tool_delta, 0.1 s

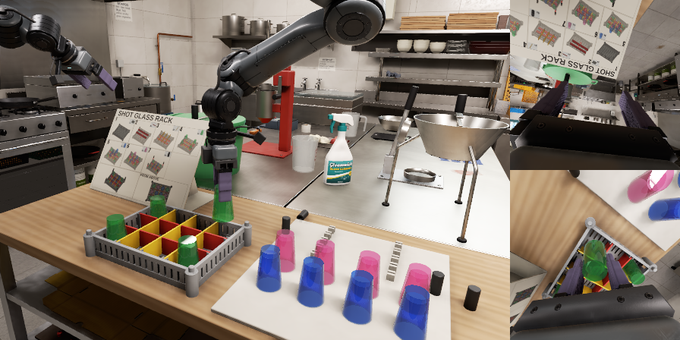R -69 309 774, 1 100 0, 30 0 -95, 42. L -475 91 1095, 30 64 71, -92 0 38, 94. Base. Camera 1307, 1 31 95, 100 -3 0

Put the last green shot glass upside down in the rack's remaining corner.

R500500538500500500486 L500500500 B500500500
